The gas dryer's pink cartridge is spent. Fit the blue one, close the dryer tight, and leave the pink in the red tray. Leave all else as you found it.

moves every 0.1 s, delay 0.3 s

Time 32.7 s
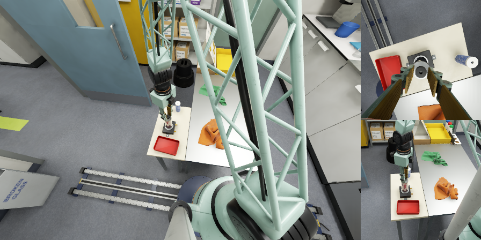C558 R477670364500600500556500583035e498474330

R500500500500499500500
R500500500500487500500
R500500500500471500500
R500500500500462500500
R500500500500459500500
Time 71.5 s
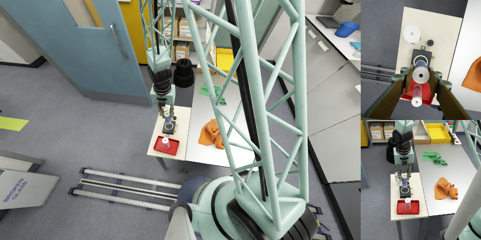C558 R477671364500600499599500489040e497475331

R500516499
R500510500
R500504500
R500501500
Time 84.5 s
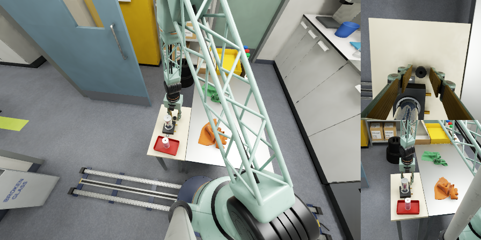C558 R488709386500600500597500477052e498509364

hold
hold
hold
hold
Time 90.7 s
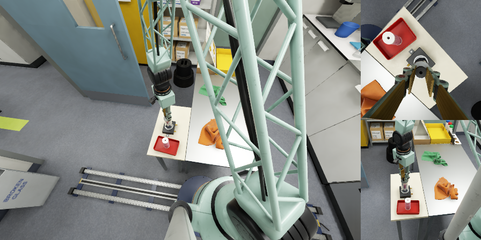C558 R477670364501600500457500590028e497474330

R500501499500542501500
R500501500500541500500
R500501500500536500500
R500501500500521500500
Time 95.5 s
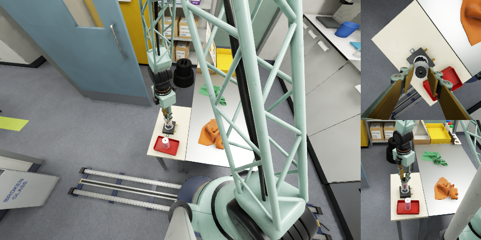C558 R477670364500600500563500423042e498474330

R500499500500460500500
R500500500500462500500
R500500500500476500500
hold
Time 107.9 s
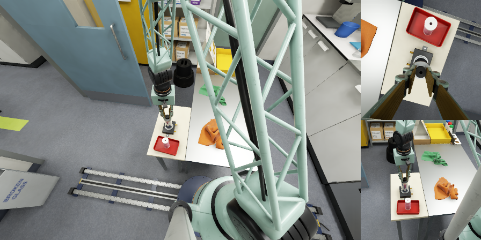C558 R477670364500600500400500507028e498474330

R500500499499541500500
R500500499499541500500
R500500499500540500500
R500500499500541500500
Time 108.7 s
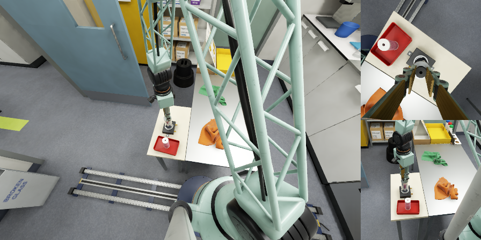C558 R477670364500600500475500597028e497474330

R499500500500540500500
R500500500500539500500
R500500500500525500500
R500500500500509500500
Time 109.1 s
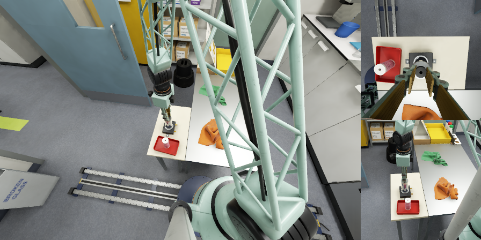C558 R477670364500600500536500593028e497474330

hold
hold
R500500500500500500513
hold
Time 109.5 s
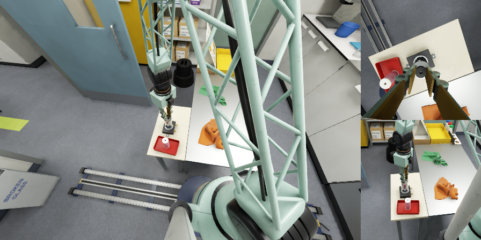C558 R477670364500600500563500578028e497474330

hold
hold
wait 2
R500500500500492500500
R500500500500476500500
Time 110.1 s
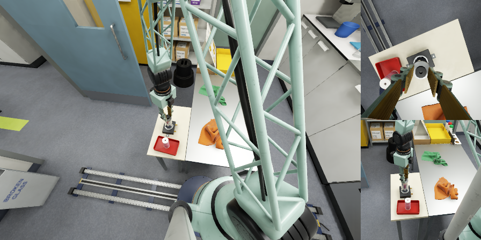C558 R477670364500600500563500578042e497474330

R500500500500463500500
R500500500500459500500
R500500500500459500500
R500500500500459500500
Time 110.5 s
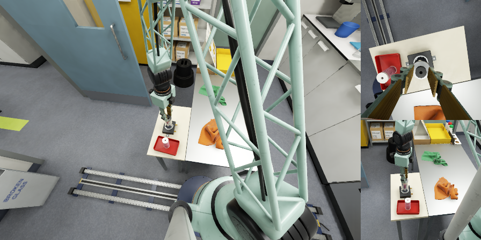C558 R477670364500600500542500591042e497474330

R500500500500460500500
R500500500500460500500
R500500500500459500500
R500500500500459500500
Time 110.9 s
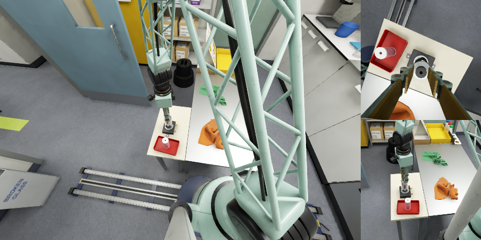C558 R477670364500600500481500598042e497474330

R500500500500459500500
R500500500500460500500
R500500500500460500500
R500500500500459500500
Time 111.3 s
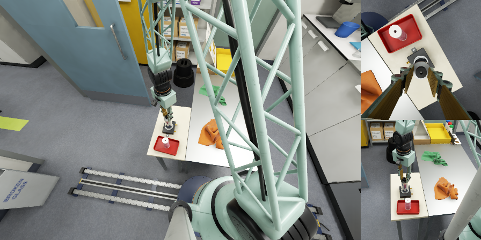C558 R477670364500600500427500568042e497474330

R500500500500459500500
R500500500500459500500
R500500500500460500500
R499500501500460500500
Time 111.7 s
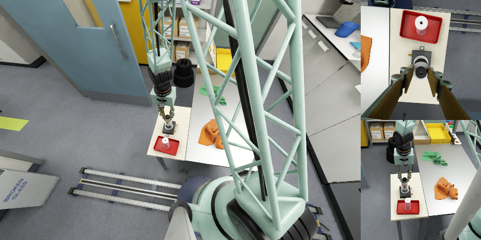C558 R477670364500600500401500513042e497474330

R499500501500459499500
R500500500500459499500
R500500499500459500500
R501500499500459500500
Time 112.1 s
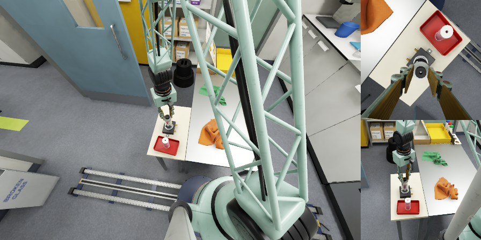C558 R477670364499600500408500460042e498474330

R501500500500460500500
R500500500500460500500
R500500500500459500500
R500500500500459500500
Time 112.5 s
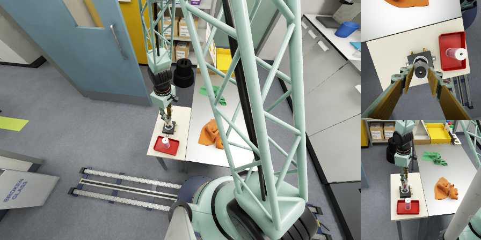C558 R477670364500600500457500410042e497474330

R500500500500460500500
R500500500500460500500
R500500500500459500500
R500500500500459500500
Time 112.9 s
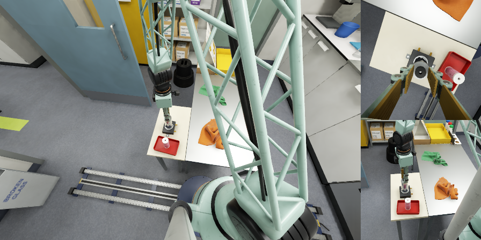C558 R477670364500600500517500402042e497474330

R500500500500459500500
R500500500500460500500
R500500500500460500500
R500500500500459500500
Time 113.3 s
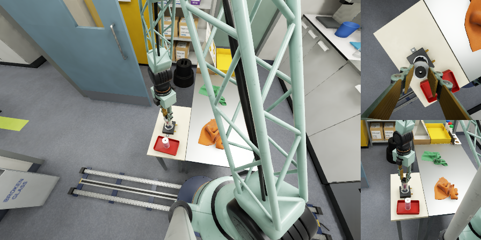C558 R477670364500600500572500430042e497474330

R500500500500459500500
R500500500500464500500
R500500500500480500500
hold
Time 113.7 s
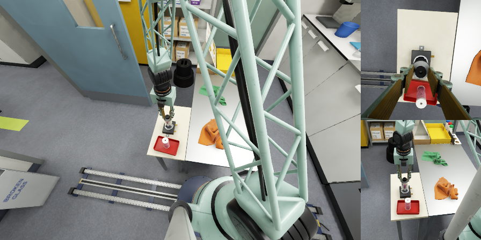C558 R477670364500600500599500485042e497474330

hold
R500500500500501500460
R500500500500500500460
R500500500500500500460
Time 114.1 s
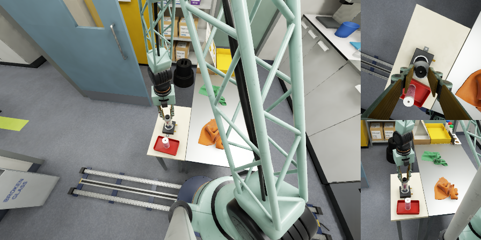C558 R477670364500600500599500511042e497474330

R500500500500500500462
hold
hold
R500500500500505500500
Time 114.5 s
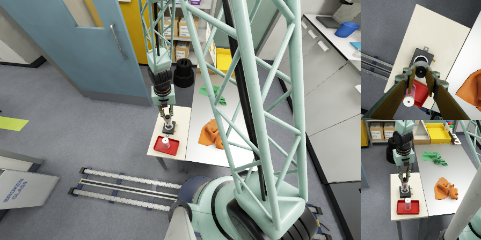C558 R477670364500600500599500511029e497474330

R500500500500521500500
R500500500500535500500
R500500500500540500500
R500500500500541500500
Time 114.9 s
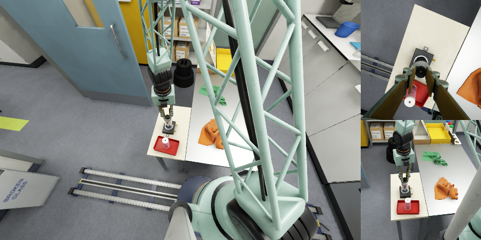C558 R477670364500600500600500508028e497474330

R500500500500541500500
R500500500500541500500
R500500500500541500500
R501500500500541500500
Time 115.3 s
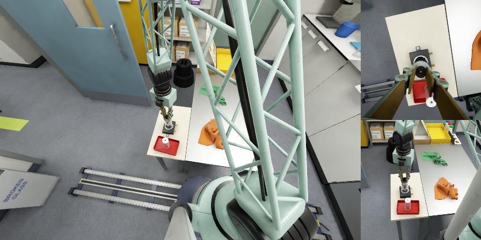C558 R477670364500600500584500446028e497474330

R501500500500541500500
R501500500500540500500
R501500500500540500500
R501500500500541500500
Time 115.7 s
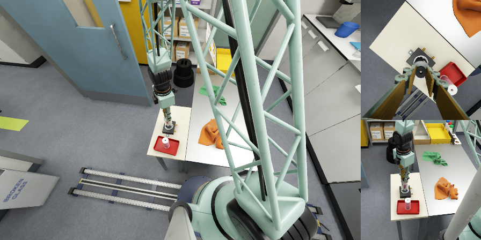C558 R477670364500600500536500407028e497474330

R501500499500541500500
R501500499500541500500
R501500499500541500500
R501500499500541500500
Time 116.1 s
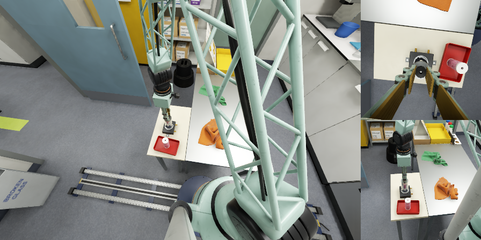C558 R477670364500600500475500403028e497474330

R501500499500541500500
R501500499500540500500
R501500499500540500500
R500500499500541500500
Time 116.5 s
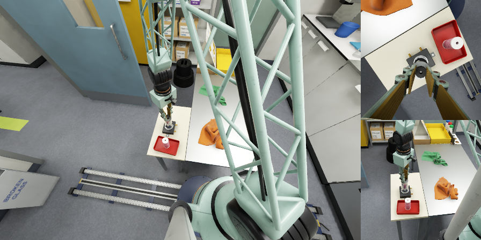C558 R477670364500600500423500436028e497474330

R500500499500541500500
R500500499500541500500
R500500499500541500500
R500500499500541500500
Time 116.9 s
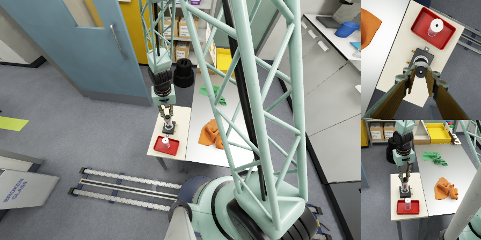C558 R477670364500600500400500493028e497474330

R500500499500540500500
R500500499500540500500
R500500499500541500500
R500500499500541500500
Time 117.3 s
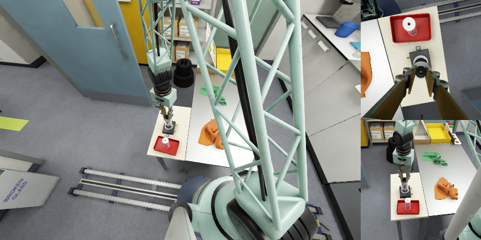C558 R477670364500600500415500553028e497474330

R500500499500541500500
R500500499500541500500
R499500499500540500500
R499500499500540500500
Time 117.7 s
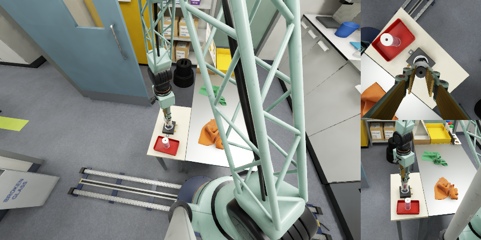C558 R477670364500600500462500592028e497474330

R500500500500541500500
R500500500500541500500
R500500500500538500500
R499500500500523500500
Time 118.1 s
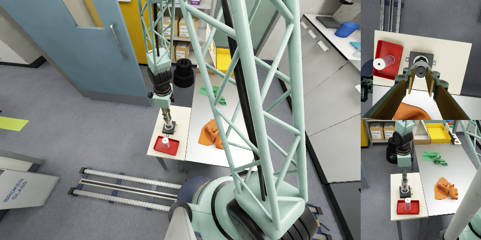C558 R477670364500600500523500597028e497474330

R500500500500508500500
hold
hold
R500500500500500500513
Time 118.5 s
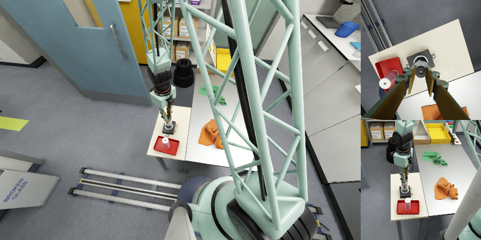C558 R477670364500600500563500578028e497474330

hold
hold
hold
R500500500500497500500
R500500500500482500500
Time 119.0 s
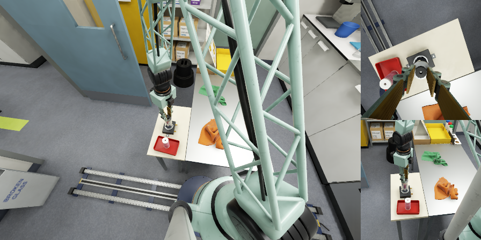C558 R477670364500600500563500578035e497474331

R500500500500467500500
R500500500500461500500
R500500500500460500500
R500500500500460500500
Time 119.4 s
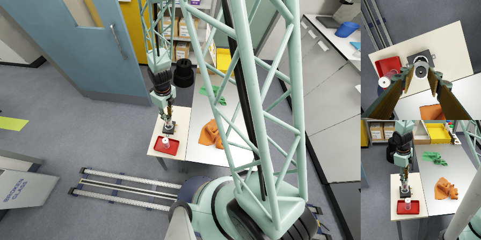C558 R477670364500600500554500584042e497474330

R500500500500460500500
R500500500500460500500
R500500500500460500500
R500500500500460500500
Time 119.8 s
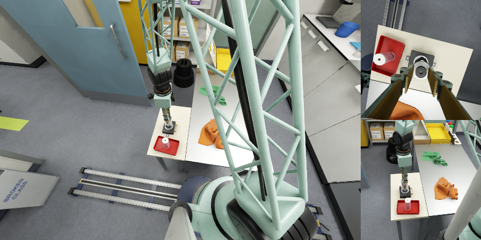C558 R477670364500600500496500600042e497474330

R500500500500460500500
R500500500499461500500
R500500500499461500500
R500500500500460500500
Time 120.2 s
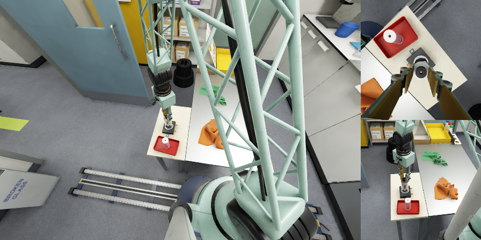C558 R477670364500600500439500580042e497474330

R500500500500460500500
R500500500500460500500
R500500500500460500500
R500500500500460500500
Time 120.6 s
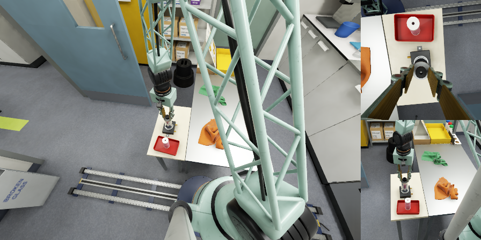C558 R477670364500600500407500538042e497474330

R500500500500460500500
R500500500500461500500
R500500500500461500500
R500500500500460500500
